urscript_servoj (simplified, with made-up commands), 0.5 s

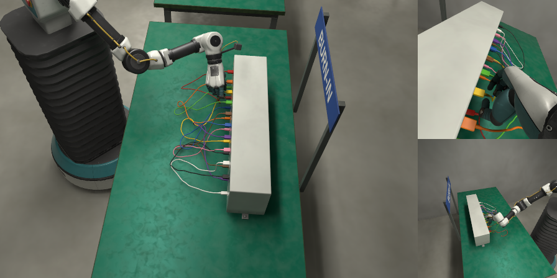R joints 17 40 73 -2 -102 128, 369 -643 108, 20 -22 -95, -74 -67 0, 10, tips 17 29 106, 17 65 108, 6 44 75, -10 41 66, -21 39 60. Torso joints 386. Base. Camera -415 -1421 1344, 39 42 -82, 77 -64 3
servoj([0.2936, 0.6969, 1.2757, -0.0332, -1.7782, 2.2267])
rq_move(228)
set_thumb([0.017, 0.029, 0.106])
set_index([0.017, 0.065, 0.108])
set_middle([0.006, 0.044, 0.075])
set_ring([-0.010, 0.041, 0.066])
set_little([-0.021, 0.039, 0.060])
set_torso([0.386])
set_base([0.000, 0.000, 0.0000])

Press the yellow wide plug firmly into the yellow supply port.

rq_move(252)
set_thumb([0.017, 0.033, 0.107])
set_index([0.019, 0.055, 0.108])
set_base([0.000, 0.000, 0.0002])
